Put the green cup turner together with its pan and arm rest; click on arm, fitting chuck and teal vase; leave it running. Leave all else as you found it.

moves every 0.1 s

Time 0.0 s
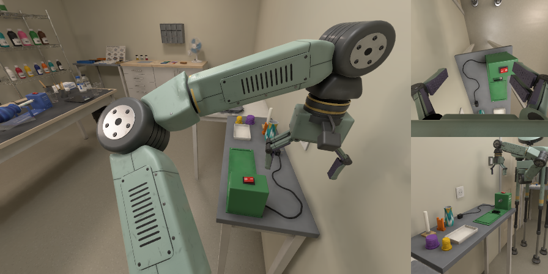C532 R552566320500600500406500534120e468537315 E519533

hold
hold
B500502499
B501504498
B501506497
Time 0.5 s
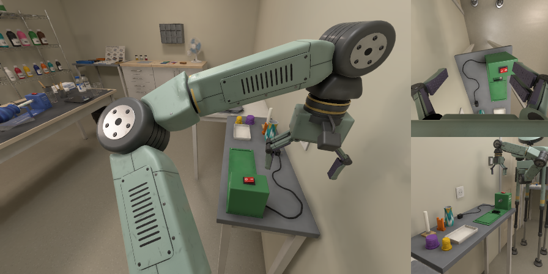C532 R552566320500600500406500534120e468537315 E519533

B502507496
B502509494
B502510493
B502512492
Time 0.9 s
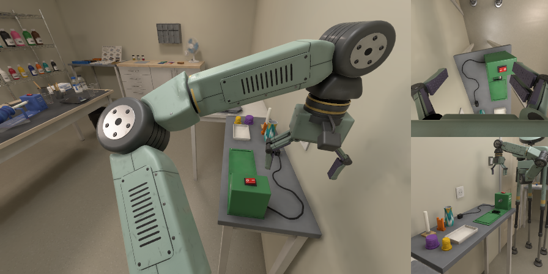C532 R552566320500600500406500534120e468537315 E519533

B503514492
B504516491
B504518490
B504519488
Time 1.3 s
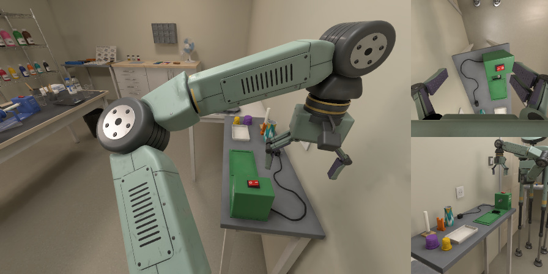C532 R552566320500600500406500534120e468537315 E519533

B504521487
B505522486
B505524486
B506525485
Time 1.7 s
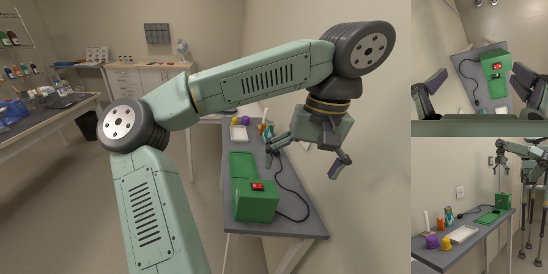C532 R552566320500600500406500534120e468537315 E519533

B506526484
B506528483
B506530482
B507531481
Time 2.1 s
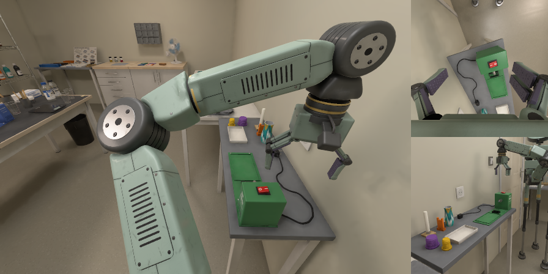C532 R552566320500600500406500534120e468537314 E519533

B507532481
B508533480
B508534479
B508536478
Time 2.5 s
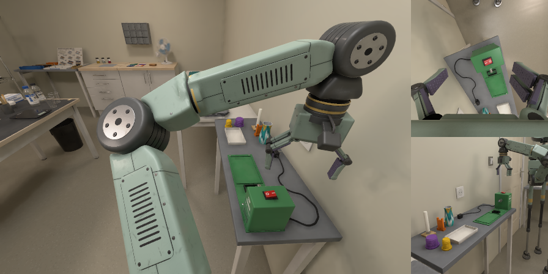C532 R552566320500600500406500534120e468537314 E519533

B508537478
B508538477
B509539477
B509540476
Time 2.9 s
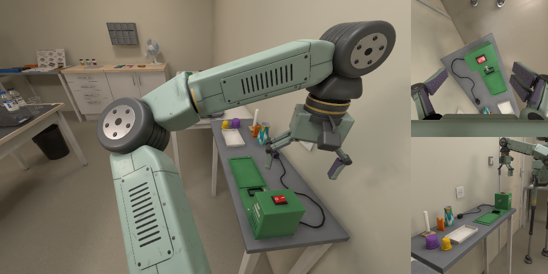C532 R552566320500600500406500534120e468537314 E519533

B509540476
B510541475
B510543473
B510544473
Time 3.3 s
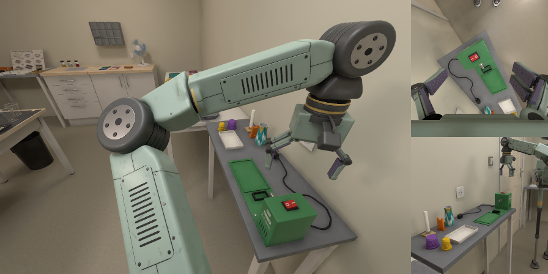C532 R552566320500600500406500534120e468537314 E519533

B510545473
B510544474
B511545472
B511545473
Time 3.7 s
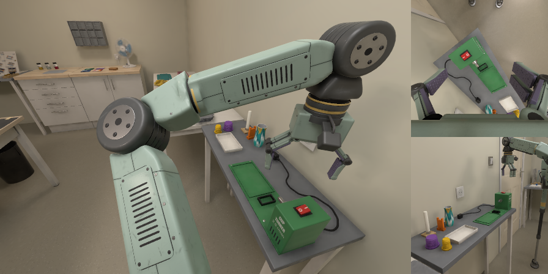C532 R552566320500600500406500534120e469537314 E519533

B511546472
B510546472
B510547471
B510546472
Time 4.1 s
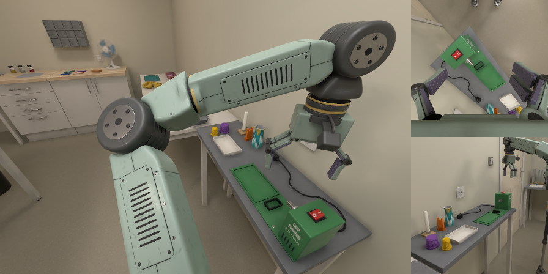C532 R552566320500600500406500534120e469537314 E519533

B511548472
B512548471
B511546472
B511546472
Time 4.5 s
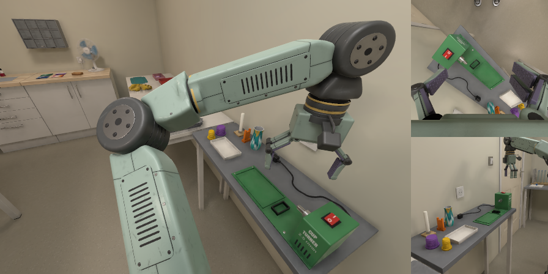C532 R552566320500600500406500534120e468537314 E519533

B511547472
B511547472
B511547471
B511547471
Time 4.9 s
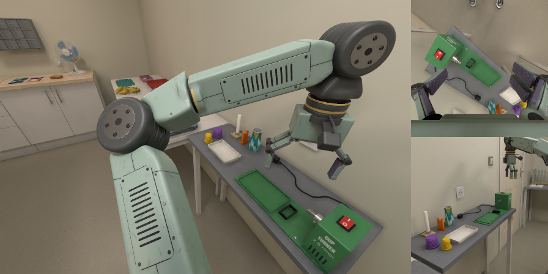C532 R552566320500600500406500534120e469537314 E519533

B510546472
B510546472
B510544473
B510544473
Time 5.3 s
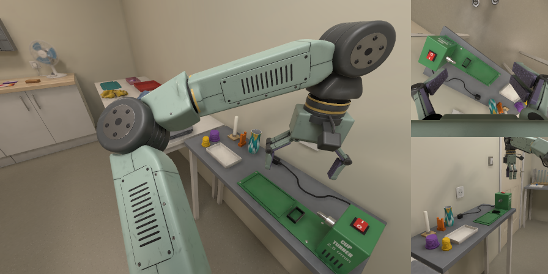C532 R552566320500600500406500534120e468537314 E519533

B510544474
B510543474
B510542475
B510541475
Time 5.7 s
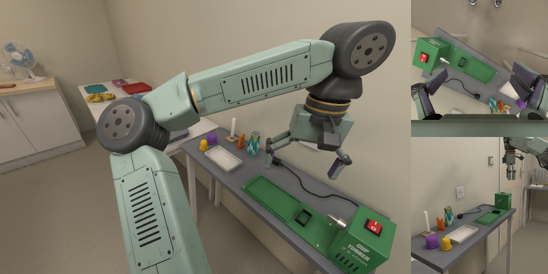C532 R552566320500600500406500534120e469537314 E519533

B509540476
B509540476
B508538477
B508537477
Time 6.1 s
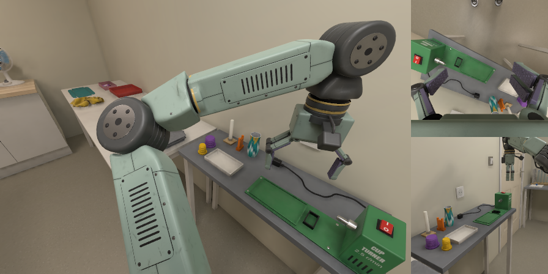C532 R552566320500600500406500534120e468537314 E519533

B508536478
B508535479
B508534480
B508533480
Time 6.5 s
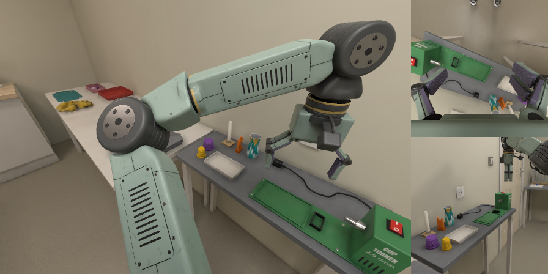C532 R552566320500600500406500534120e468537314 E519533

B507532481
B506530482
B506528483
B506526483
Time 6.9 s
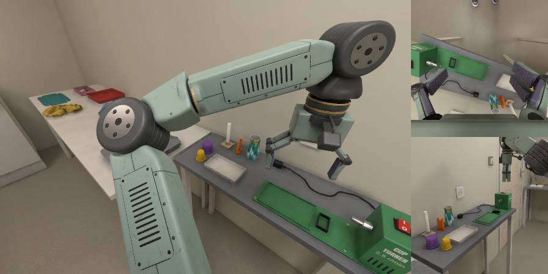C532 R552566320500600500406500534120e468537315 E519533

B506525484
B506525485
B505523487
B504521488
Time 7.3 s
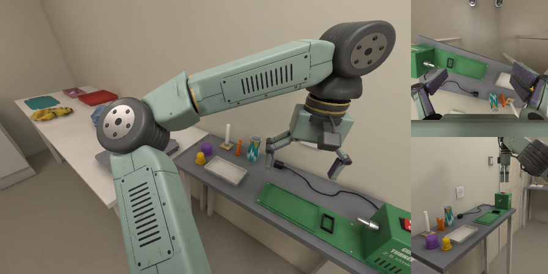C532 R552566320500600500406500534120e468537315 E519533

B504520488
B504518489
B504516490
B503514491
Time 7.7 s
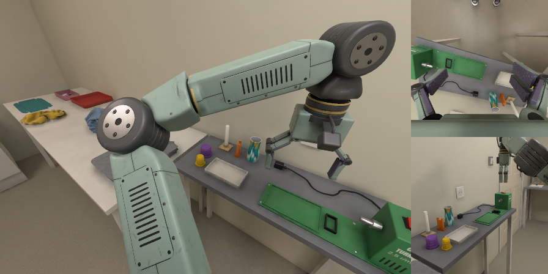C532 R552566320500600500406500534120e468537315 E519533

B502513492
B502511494
B502509495
B502507495
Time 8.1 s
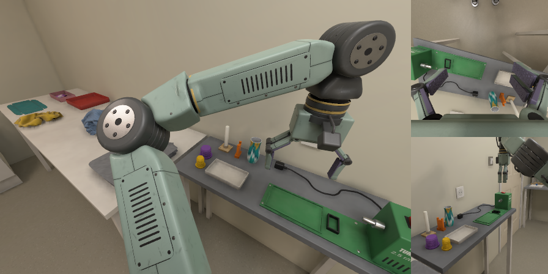C532 R552566320500600500406500534120e468537315 E519533

B501506496
B501504498
B501502499
hold
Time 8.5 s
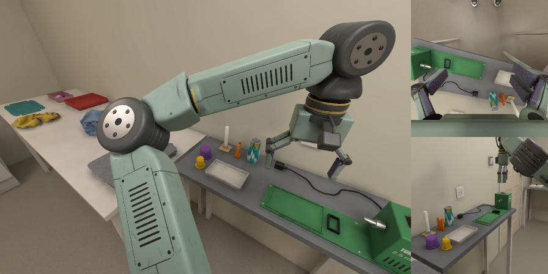C532 R552566320500600500406500534120e468537315 E519533

hold
hold
E499501
E484508
E456522
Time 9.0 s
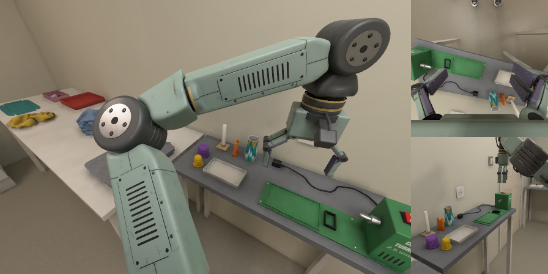C533 R549566322500600500405500531120e465537314 E517534

E426536
E407545
E410543
E436531
